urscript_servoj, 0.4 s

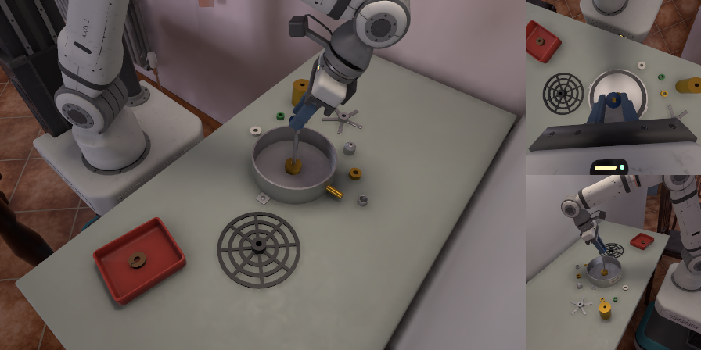R joints -28 21 91 -1 93 -1, 452 201 167, -37 -21 -91, -48 88 -1, 27. Torso joints 363. Camera 719 -205 604, -40 47 -79, 75 66 1
servoj([-0.4811, 0.3645, 1.5920, -0.0155, 1.6223, -0.0134])
rq_move(193)
set_torso([0.363])

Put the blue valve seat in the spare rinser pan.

servoj([-0.4935, 0.3829, 1.6144, -0.0057, 1.5804, -0.0010])
rq_move(207)
